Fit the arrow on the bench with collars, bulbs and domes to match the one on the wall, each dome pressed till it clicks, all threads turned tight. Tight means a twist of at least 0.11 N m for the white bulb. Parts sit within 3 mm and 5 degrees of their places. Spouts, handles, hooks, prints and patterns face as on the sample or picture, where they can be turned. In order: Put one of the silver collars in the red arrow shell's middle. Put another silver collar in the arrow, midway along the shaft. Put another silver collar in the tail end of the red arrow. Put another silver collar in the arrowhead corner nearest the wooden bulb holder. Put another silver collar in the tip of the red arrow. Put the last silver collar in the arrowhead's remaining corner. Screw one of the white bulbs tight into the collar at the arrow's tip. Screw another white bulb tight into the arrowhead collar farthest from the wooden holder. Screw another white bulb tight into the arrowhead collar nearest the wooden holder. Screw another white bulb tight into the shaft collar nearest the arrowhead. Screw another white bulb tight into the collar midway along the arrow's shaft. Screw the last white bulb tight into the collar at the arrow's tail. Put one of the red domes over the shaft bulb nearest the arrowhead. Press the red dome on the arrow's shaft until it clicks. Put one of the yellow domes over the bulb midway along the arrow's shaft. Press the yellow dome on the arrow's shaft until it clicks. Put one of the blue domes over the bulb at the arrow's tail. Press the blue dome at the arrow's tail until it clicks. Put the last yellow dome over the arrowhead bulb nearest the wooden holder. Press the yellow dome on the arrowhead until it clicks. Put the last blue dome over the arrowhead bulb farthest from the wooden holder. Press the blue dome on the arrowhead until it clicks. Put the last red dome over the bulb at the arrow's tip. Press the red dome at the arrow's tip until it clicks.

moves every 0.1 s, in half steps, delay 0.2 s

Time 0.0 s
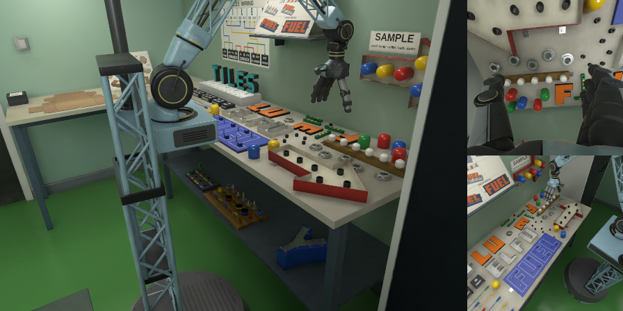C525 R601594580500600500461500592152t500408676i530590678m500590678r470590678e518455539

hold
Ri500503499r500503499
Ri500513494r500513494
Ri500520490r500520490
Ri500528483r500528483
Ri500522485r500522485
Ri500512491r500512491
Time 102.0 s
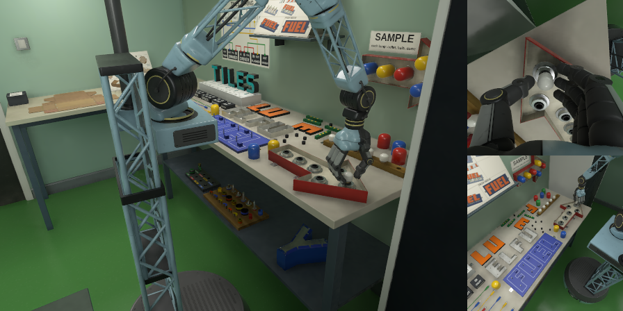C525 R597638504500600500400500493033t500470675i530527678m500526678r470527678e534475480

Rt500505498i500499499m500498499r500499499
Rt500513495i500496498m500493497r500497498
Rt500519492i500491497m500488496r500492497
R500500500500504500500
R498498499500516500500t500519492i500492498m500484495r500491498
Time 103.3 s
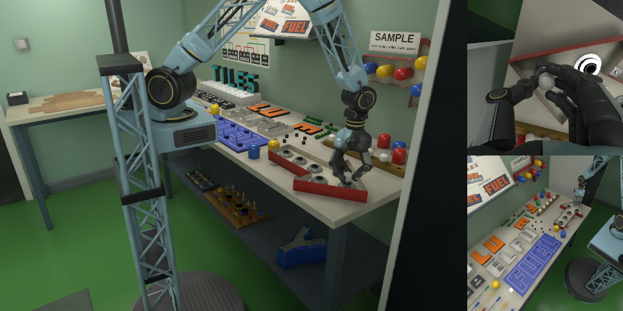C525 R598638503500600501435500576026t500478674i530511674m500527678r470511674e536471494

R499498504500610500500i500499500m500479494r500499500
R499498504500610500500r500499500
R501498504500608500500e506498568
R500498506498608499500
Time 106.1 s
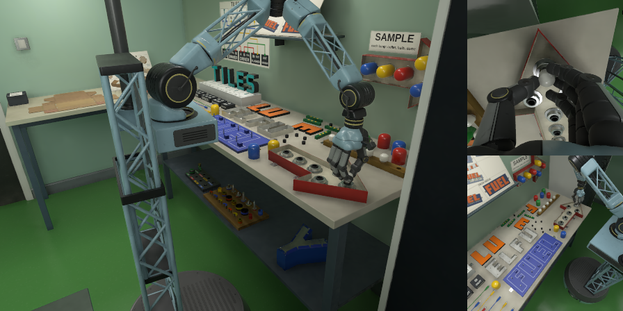C525 R597638506499600501403500475023t500479675i530510675m500525679r470512675e542492570

R496500484498522499500t500511496i500504501e503508505
Rr500501501e502504501
Rt500510496m500487496
hold
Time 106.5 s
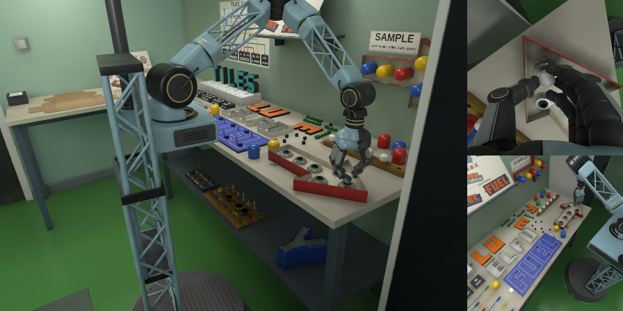C525 R598638506500600500400500503023t500479675i530509674m500526680r470513675e542495573

Rt500508497i500502501m500490497
Rt500503499i500501500m500497499
Rt500500499i500499500m500501500
Rt500499500i500501500r500501500
R495500488500504500500m500501500
Rt500501500i500502500m500501500r500502500
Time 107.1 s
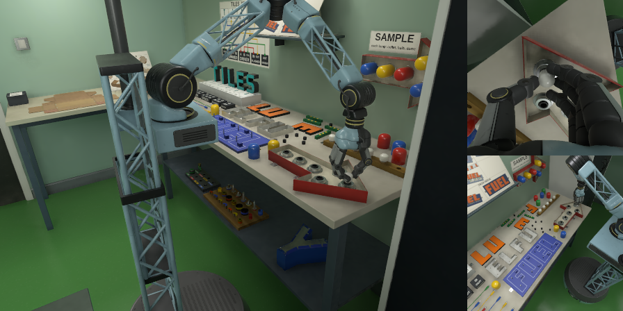C525 R598638505500600500400500504026t500477675i530511675m500527680r470514676e542495573

Rt500499499i500503500m500503500r500504500
R498500499t500495499i500511501m500505499r500510500
Rt500490499i500516502m500506498r500514501
Rt500489500i500515503m500503499r500513502
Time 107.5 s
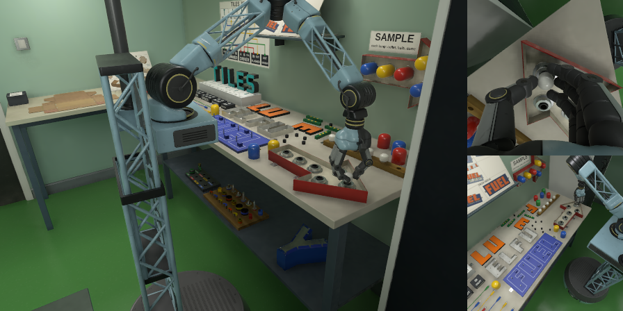C525 R598638504500600500400500505030t500475676i530512675m500528680r470515676e542495572

R499500498t500494501i500511502m500501499
Rt500499501m500499500
hold
Rm500499500r500501500
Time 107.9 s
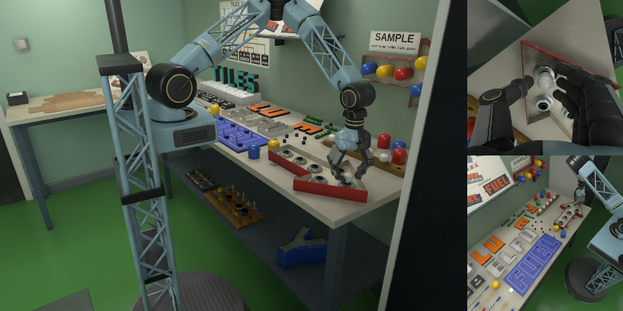C525 R597638504500600500400500506045t500465675i530529678m500533678r470530678e542495572

R502498501
R502488501r500501500
R501476502500496500500
R509462511500484500500
R523452521500468500500
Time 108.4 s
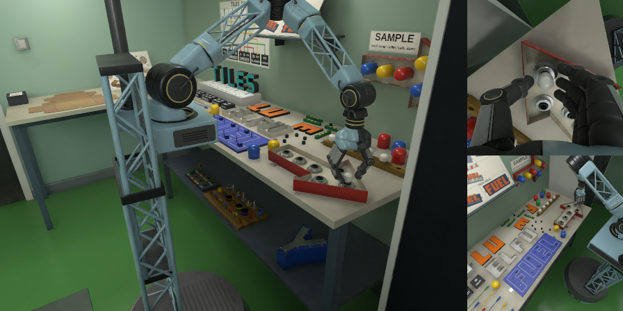C525 R598636504500600500400500505042t500466676i530531678m500532678r470531678e541493573

R542460536500444500500e482478503
R553476548500424500500e492488500
R563490557500412500500e500496494
R567496558500408500500
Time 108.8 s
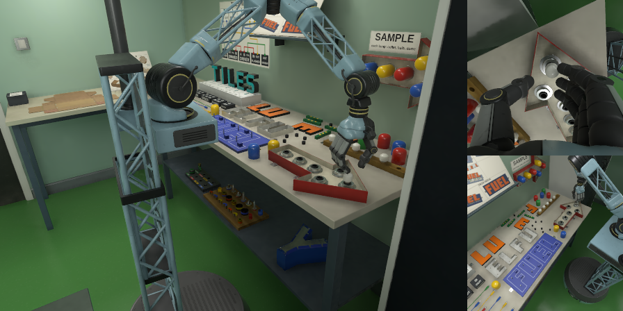C525 R604628509500600500403500475042t500466676i530531678m500532678r470531678e538489573

R565500557500406500500
R565500559500406500500
R567500560502406501500
R567500560502406501500e517510482
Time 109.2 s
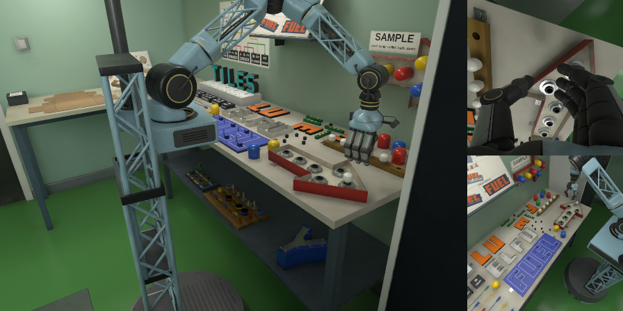C525 R617627522500600499441499419042t500466676i530531678m500532678r470531678e540489570

R567500558502406499500e519514484
R567500560502406499500
R565500559501406498500
R565504557501408498500
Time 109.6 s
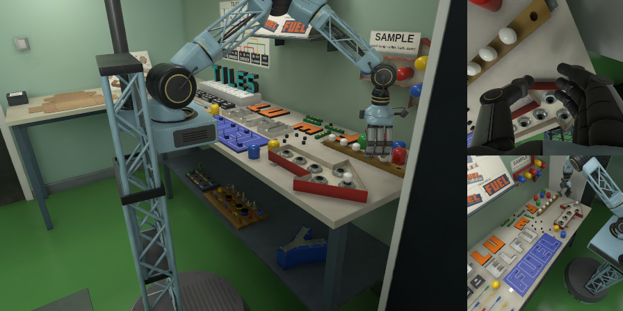C525 R632627534499600500507500400042t500466676i530531678m500532678r470531678e544493566

R561512556502412501500
R555520548502422501500
R540526534501442498500
R525524523501464498500
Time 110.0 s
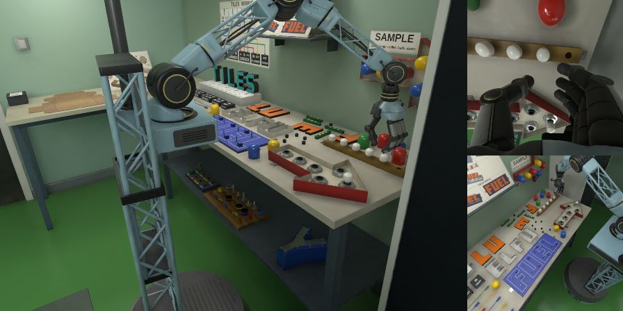C525 R643628545499600500561500421042t500466676i530531678m500532678r470531678e548497563

R509518511501484498500
R503510503
R498506499
R498504499
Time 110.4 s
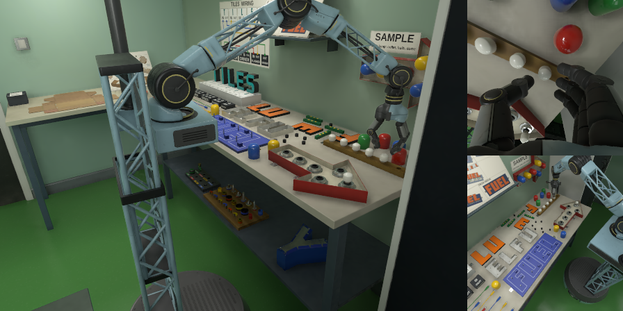C525 R650633551500600499582500443042t500466676i530531678m500532678r470531678e552503561

hold
hold
hold
R500514500
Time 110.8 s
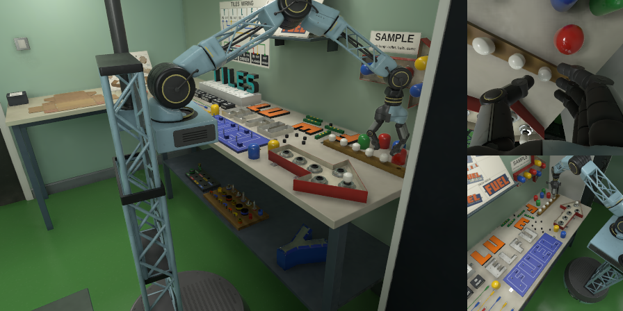C525 R650634551500600500582500443042t500466676i530531678m500532678r470531678e552503561

R500530500
R499538498
R501530498
R498522499502500501500
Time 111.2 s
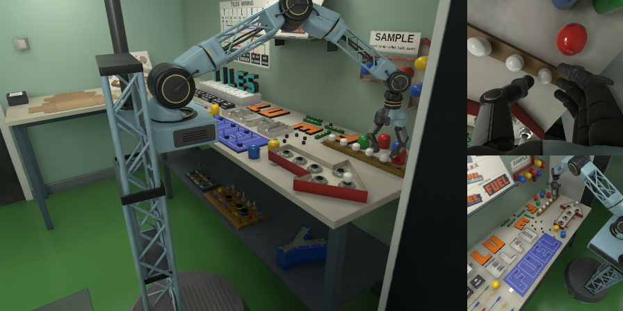C525 R650639551500600500582500443042t500466676i530531678m500532678r470531678e554506561

R500518500
R500510500
hold
R500498500
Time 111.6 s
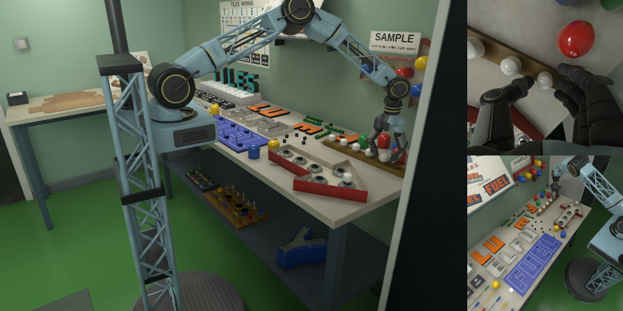C525 R650643550500600500582501443042t500466676i530531678m500532678r470531678e555508560

hold
hold
hold
Rt500504500i500497500m500496500r500497500
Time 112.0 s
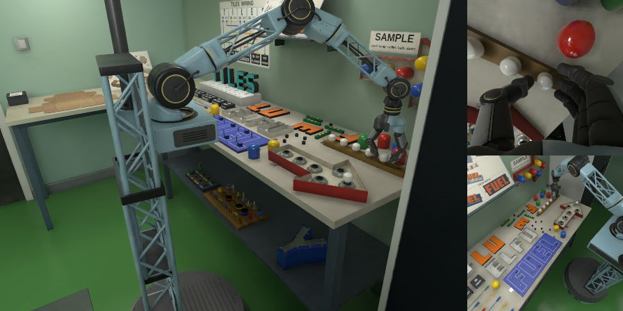C525 R650643550500600500582500443042t500466676i530531678m500532678r470531678e555508560

Rt500505500i500496500m500494500r500495500
Rt500505500
Rt500505500i500496500m500494500r500495500
Rt500505500i500496500m500495500r500495500
Rt500505500i500496500
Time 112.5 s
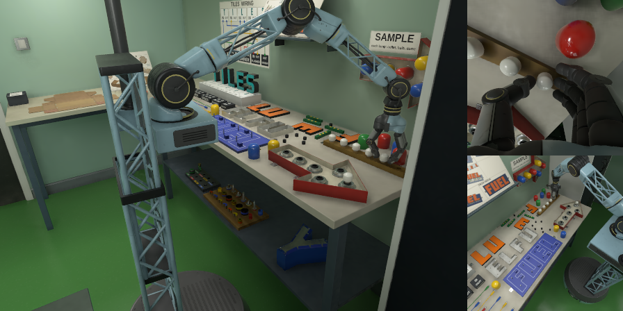C525 R650643550500600500582500443033t500471676i530527678m500526678r470527678e555508560

Rt500502499i500501500m500498499r500499500
Rt500506498i500499500m500495498r500499499
Rt500510496i500497499m500493497r500497498
Rt500511496i500495498m500492497r500496498
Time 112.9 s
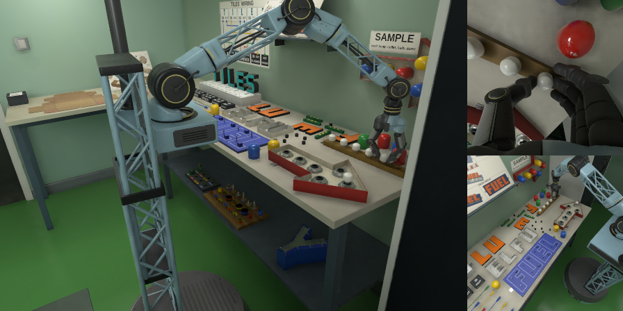C525 R650643550500600500582500443028t500473676i530524678m500525679r470523678e555508560

R500494500t500511496m500490497r500496499
R500482500t500509497i500497499
R495462496500492500500t500508498m500488497e486476505
R483442493500482500500r500499500
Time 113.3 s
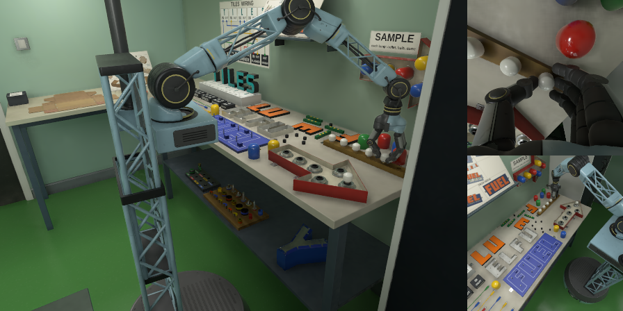C525 R650643550500600500582500443026t500477674i530521676m500526678r470520676e555508560

R465436484500462500500m500487497
R445444473500438500500
R429464464499420502500
R423482462499414502500
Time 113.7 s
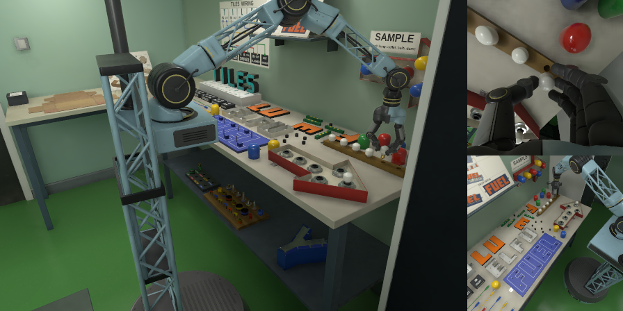C525 R646632549500600501590500455026t500477675i530519676m500526679r470518676e551499559

R423494462499412502500
R422500460499410502500
R420500459499408502500
R417500461499406502500
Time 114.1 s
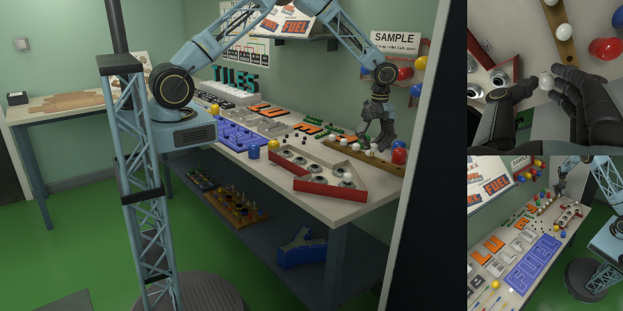C525 R629627540500600500597500523026t500477675i530519676m500526679r470518676e542480545

R416498460499404502500
R416498458499402502500
R416498458499402502500
R416500458499404502500t500507498i500500501e468462435
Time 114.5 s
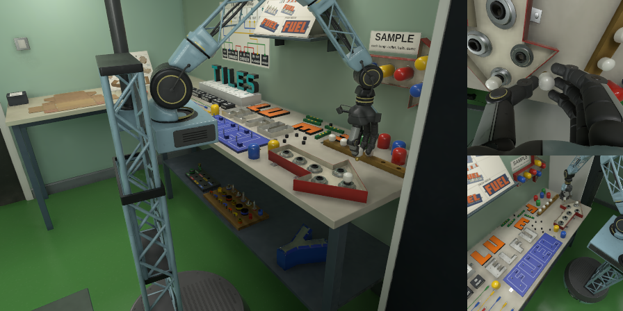C525 R611627532500600500560500580026t500477675i530519676m500526679r470518676e536469531

R414500458499404502500e466466435
R414500460501404502500e465468432
R416500460501406502500m500487496
R423500462500410500500t500506498
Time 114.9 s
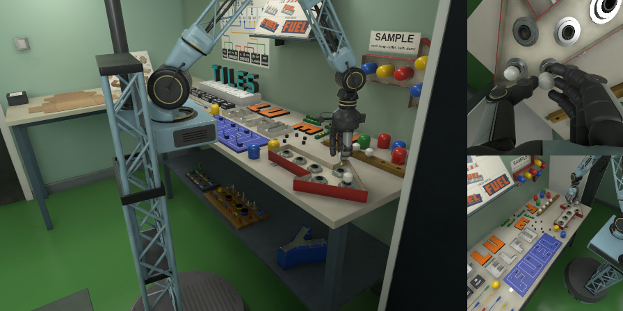C525 R593628523500600499492501600026t500477675i530519677m500526679r470518676e528461517

R432502467500422500500t500506499r500500501
R452504477499444502500
R471508486499466502500t500505499m500488497
R489508495i500501500m500491497r500501500
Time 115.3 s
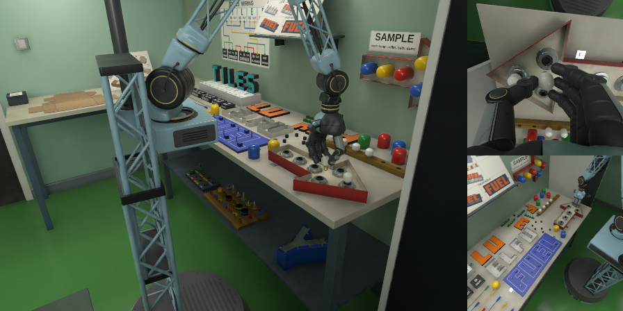C525 R579628516501600500440501580026t500476675i530519677m500526679r470518676e523458507

R496506499t500504499i500502501
R500504500t500502500m500492498r500502501
R500504500i500502501m500493498
Rt500502499i500502500
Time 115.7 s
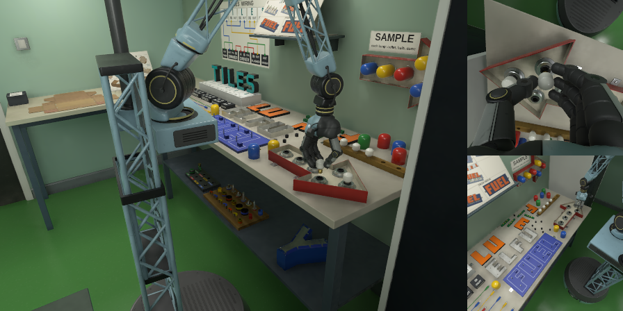C525 R575629514500600500429501570027t500476676i530520677m500525679r470519677e523458504

Rr500502500
R500500500t500502499i500502500m500495499
Rm500494498
Rt500505498i500499500m500493498r500499500
Rt500508497i500497499m500491497r500497499
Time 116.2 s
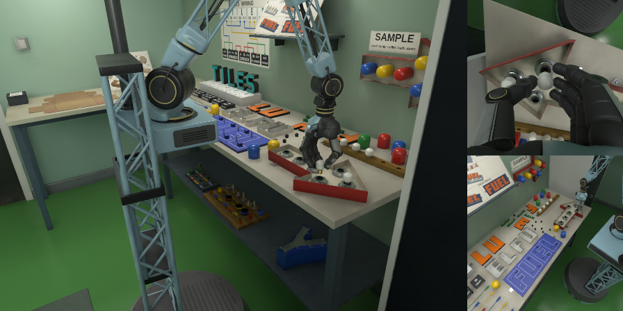C525 R575630514500600500429500570028t500474676i530523678m500525679r470522678e523458504

R500502500t500510497r500496499
R498510499m500490497
R498518499
R498522501t500507498m500491498
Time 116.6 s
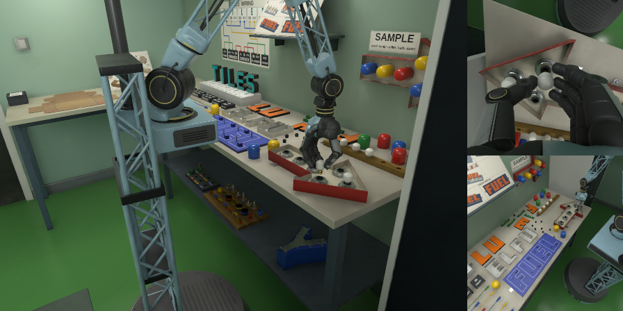C525 R575631514500600500429500570026t500476676i530520677m500525679r470519677e524458505

R499518502t500506498r500501500
R500514500t500505498
R500512500t500504499i500501501m500491498
R501512498
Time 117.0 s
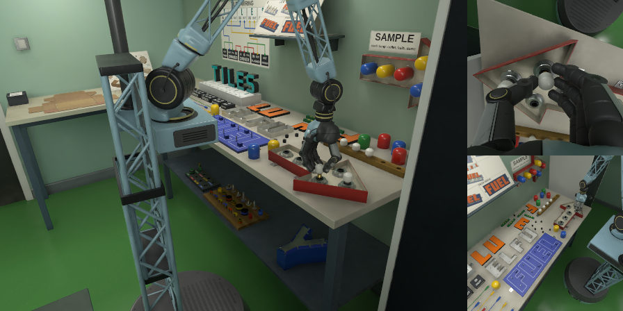C525 R575634514500600500429500570027t500476676i530520677m500526679r470518677e526460505

R501508498500504500500m500490497
R500506500500518500500m500492498r500501500
R500504500500536500500m500493498
R500504500500560500500
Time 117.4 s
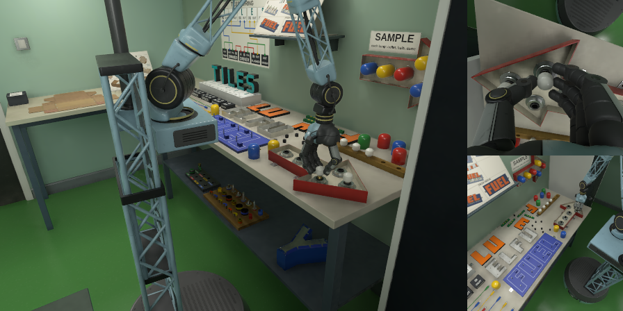C525 R575636514500600500433500574026t500474676i530521678m500524678r470519677e528462505

R500504500500582500500
R500504500500598500500t500507498i500499499m500492498r500499500
R500504500500606500500
R500504500500608500500t500508497e506502555
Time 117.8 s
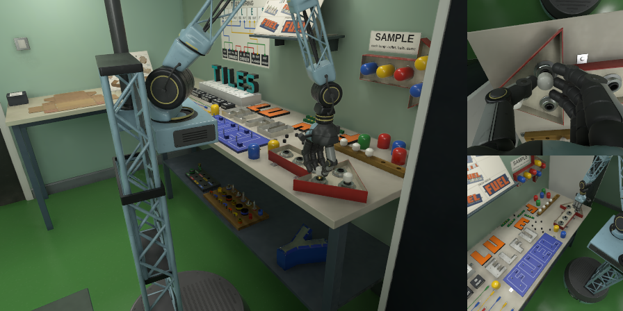C525 R575636514500600500481500598027t500474676i530521677m500524678r470520677e528461512

R500504500500610500500
R500502500498610499500m500491498
R500502500498610499500t500509497i500499500r500499500
R500502500500610500500t500510497m500490498
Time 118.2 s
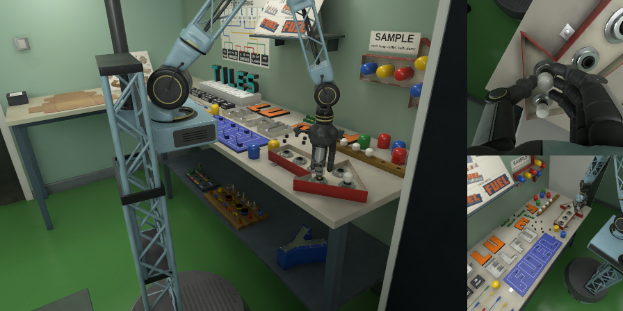C525 R575636514500600500557500582026t500475676i530520677m500524678r470519677e529462522

R500502500500610500500
R500502500500610500500
R500502500500610500500t500509498m500491498
R500502500500610500500
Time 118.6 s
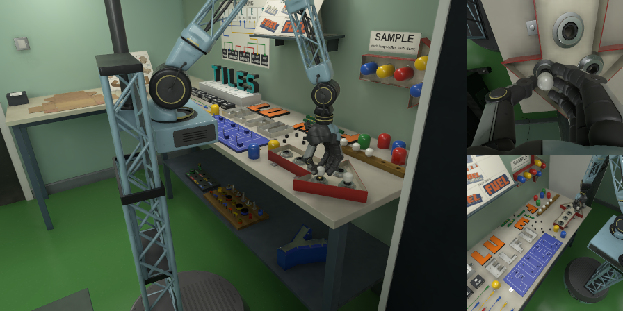C525 R575636514500600500596500527026t500475676i530519677m500525678r470518677e529462529

R501502498499610502500t500507498i500501500m500492498r500501500e504518569
R502502499499610502500t500506498
R502502499498610499500t500505498m500493498r500502500
R501502498498608499500i500502501m500493499
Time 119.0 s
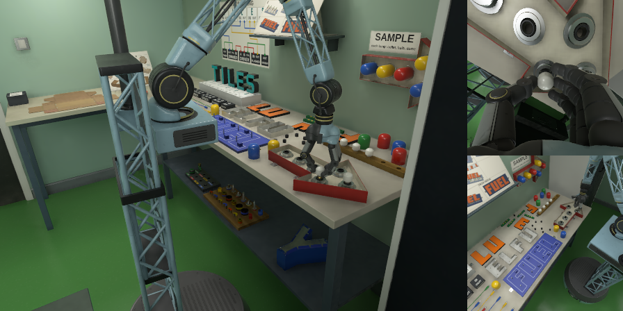C525 R575636514500600501586500450026t500475676i530520677m500525678r470518677e529465541

R501502498500606500500t500506498i500501500
R500502500500602500500t500509497i500499500m500492498r500499500
R501500498500600500500t500510497r500498500e500528560
R501502498500598500500m500491498
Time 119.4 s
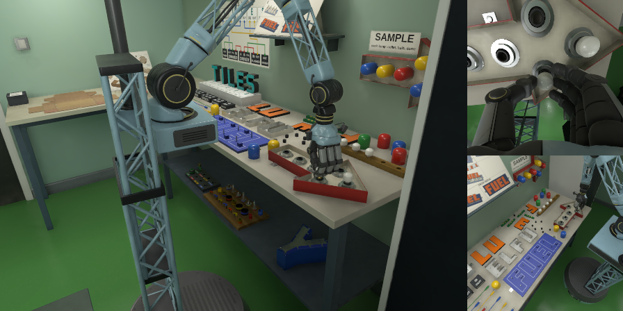C525 R575636514500600500526500404027t500474676i530521677m500524678r470520677e530469554

R500500500498596499500m500492498
R499500498498596499500t500509497
R501500498500596500500t500508497m500493498r500501500
R501500498501594498500t500507498i500501500
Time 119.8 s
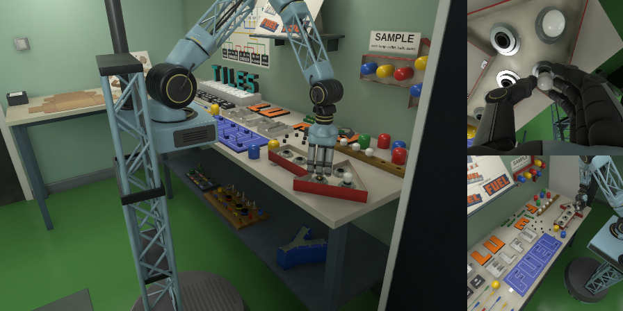C525 R575636514500600500449500414026t500474676i530520677m500524678r470518677e530476568

R499500498501592498500t500506498e500530544
R499500498500592500500r500501500
R501500498500592500500t500507498
R501500498500592500500t500509497
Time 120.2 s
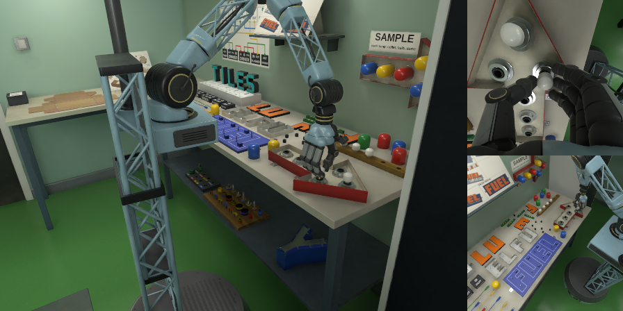C525 R575637514500600500406500465027t500474676i530520677m500524678r470519677e530482577

R499500498500586500500i500499500m500492498r500499500
R499500498498576499500t500509497e497526532
R499500498498560499500
R498500499500542500500
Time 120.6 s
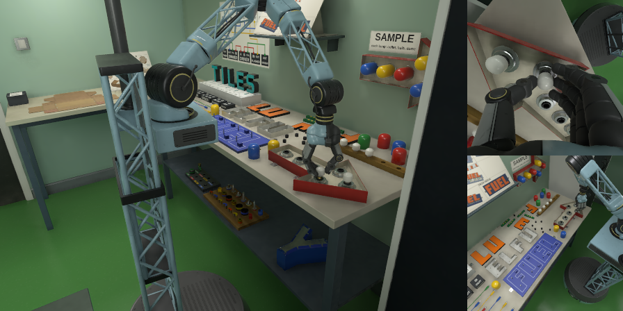C525 R575637514500600500403500526027t500474676i530520677m500524678r470519677e529488584

R499500498500526500500
hold
Rt500507498i500501500r500501500
hold
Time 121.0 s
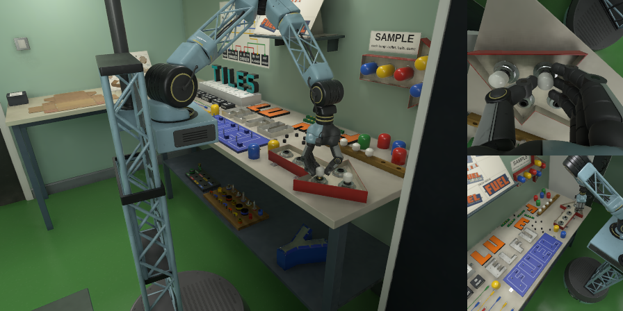C525 R575637514500600500411500546027t500475676i530520677m500524679r470518677e529490586

hold
Rt500503499m500496499
Rt500501500i500499500m500499500r500499500
Rt500499500i500499500m500501500r500499500
Ri500501500r500501500
R498500499500500500500t500499500i500502500m500501500r500502500
Rt500499500i500503500m500501500r500503500
Rt500495499i500506500m500505499r500506500
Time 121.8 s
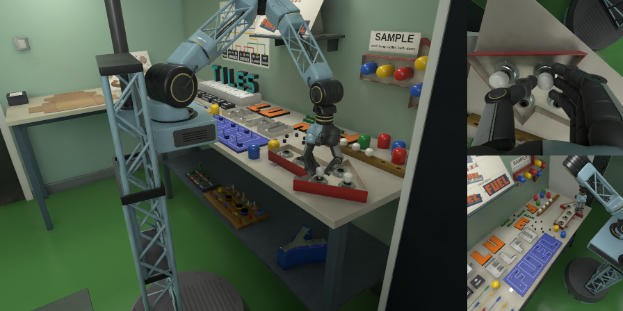C525 R575637514500600500411500546030t500473676i530521677m500526679r470520677e529490586

R500500500t500492500i500508501m500506500r500509501
Rt500494500i500507501m500504500r500508501
Rt500497500i500505501r500506501
hold
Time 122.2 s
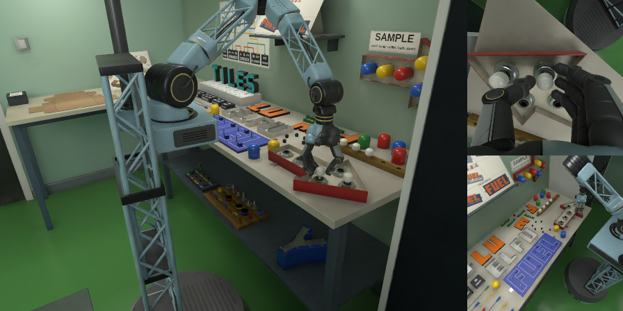C525 R575637514500600500411500546039t500468676i530527677m500530678r470526677e529490586

hold
Ri500501500r500501500
hold
R500500500500492500500
R500500500500476500500e499496496
R500500500500454500500
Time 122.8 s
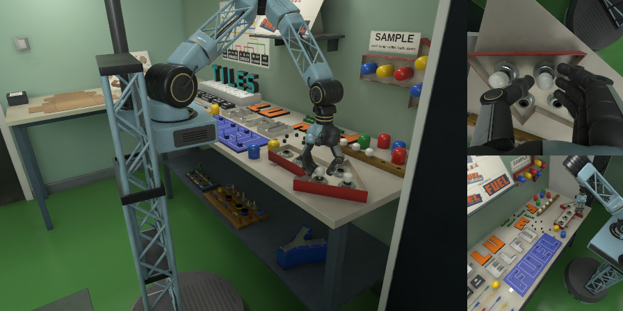C525 R575637514500600500410500545041t500467676i530531678m500531679r470531678e529490585

R500500500500432500500
R500500500502418501500e502474469
R501500498500414500500
R500500500500414500500
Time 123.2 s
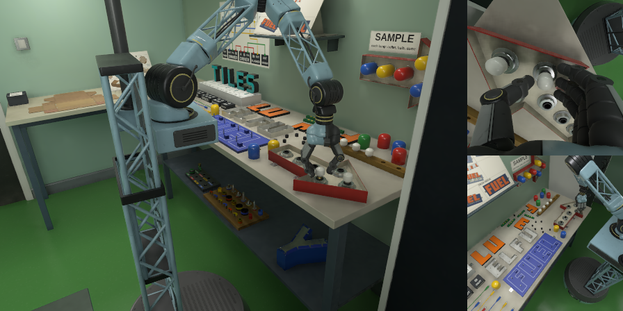C525 R575637514500600500400500501041t500467676i530531678m500531679r470531678e530486581

R500498500500412500500e501472465
R498500499500410500500
R500500500500410500500
R500500500500408500500
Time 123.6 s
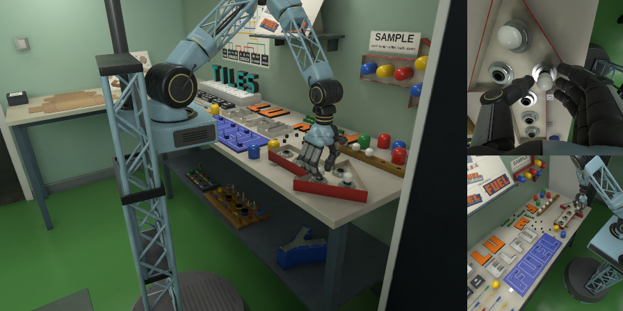C525 R575637514500600500420500440041t500467676i530531678m500531679r470531678e530480574

R501500498499406502500e501476457
R500500500499406502500
R499500502502406501500e502476455
R500500500502404501500
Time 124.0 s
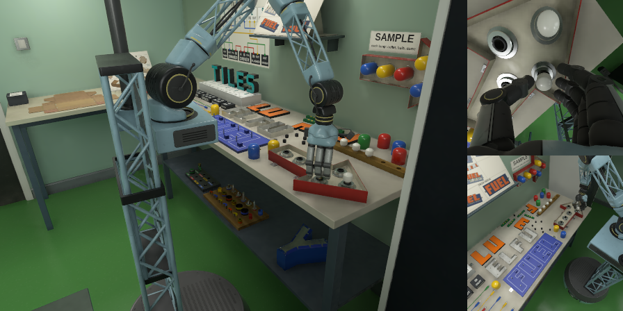C525 R575637514500600499468499405041t500467676i530531678m500531679r470531678e530475566

R498500499500402500500
R500500500500402500500
R500500500500400500500
R501500498499396502500
